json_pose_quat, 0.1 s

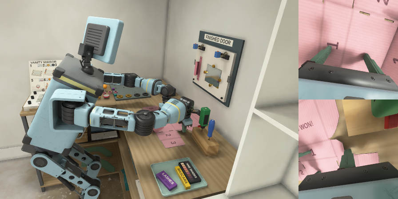R 685 -150 865, 13 18 -98, 7 -98 -17, 0. L 633 32 837, 2 -23 -97, -100 -9 0, 101. Base. Camera 236 -1100 1549, 20 88 -43, 98 -20 4
{"right": {"position": [0.685, -0.150, 0.865], "rotation": [0.086, -0.993, -0.031, -0.068], "gripper": 0.000}, "left": {"position": [0.633, 0.032, 0.837], "rotation": [0.077, 0.732, -0.672, 0.086], "gripper": 0.101}, "base": [0.000, 0.000, 0.000]}

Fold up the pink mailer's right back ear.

{"right": {"position": [0.684, -0.122, 0.882], "rotation": [0.164, -0.984, -0.029, -0.065], "gripper": 0.005}, "left": {"position": [0.632, 0.031, 0.822], "rotation": [0.075, 0.729, -0.674, 0.087]}}
